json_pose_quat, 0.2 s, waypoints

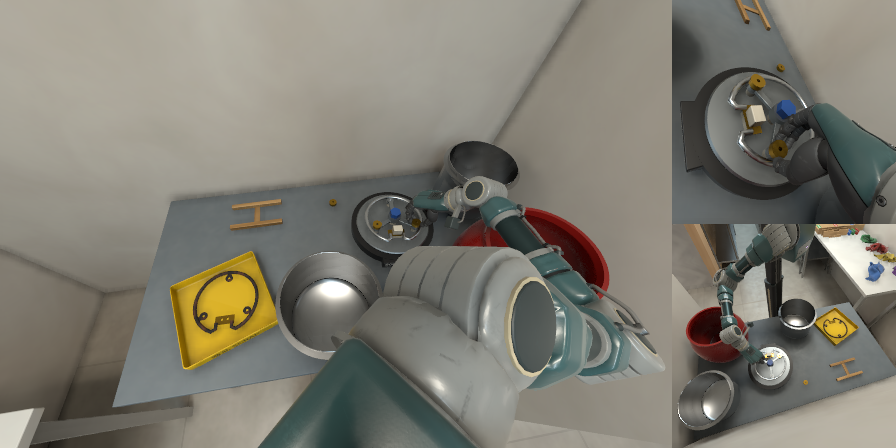R 200 -548 103, 0 0 -100, 100 3 0, 17, tips 13 32 124, 24 65 126, 6 63 124, -10 41 57, -22 41 51. Base. Head -48 56. Camera 96 -60 734, 38 -41 -83, -74 -67 0
{"arm": {"position": [0.200, -0.548, 0.103], "rotation": [0.000, 0.697, 0.717, 0.000], "gripper": 0.017, "thumb": [0.013, 0.032, 0.124], "index": [0.024, 0.065, 0.126], "middle": [0.006, 0.063, 0.124], "ring": [-0.010, 0.041, 0.057], "little": [-0.022, 0.041, 0.051]}, "base": [0.000, 0.000, 0.000], "head": [-0.838, 0.976]}

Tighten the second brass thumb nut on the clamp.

{"arm": {"position": [0.200, -0.545, 0.102], "rotation": [-0.001, 0.851, 0.525, 0.000], "gripper": 0.003, "thumb": [0.019, 0.051, 0.117], "index": [0.022, 0.054, 0.122], "middle": [0.006, 0.056, 0.121], "ring": [-0.010, 0.042, 0.056], "little": [-0.022, 0.042, 0.051]}, "head": [-0.837, 0.976]}
